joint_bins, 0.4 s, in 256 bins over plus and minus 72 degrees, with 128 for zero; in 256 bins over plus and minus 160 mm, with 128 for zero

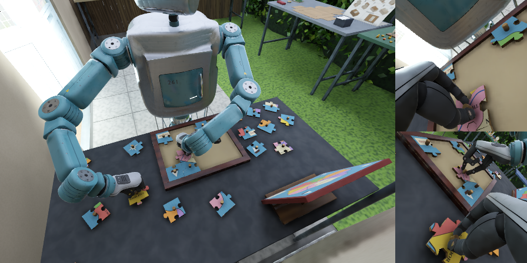R joints 76 48 -72 69 112 -82 -88, 520 -282 50, 0 0 -100, -23 97 0, 2, tips 15 33 125, 16 56 126, 6 43 69. L joints 79 -3 -83 61 108 -92 -100, 400 -66 40, -5 -4 -100, 95 30 -6, 3, tips 16 -32 124, 16 -57 126, 7 -43 68. Torso joints 257. Base. Camera 848 -146 677, -64 20 -75, 30 95 -1

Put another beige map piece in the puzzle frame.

129 138 125 169 125 143 160 0 128 128 128 128 128 128 128 128 128 130 130 128 131 130 128 130 42 128 135 128 127 119 128 128 128 129 128 128 128 128
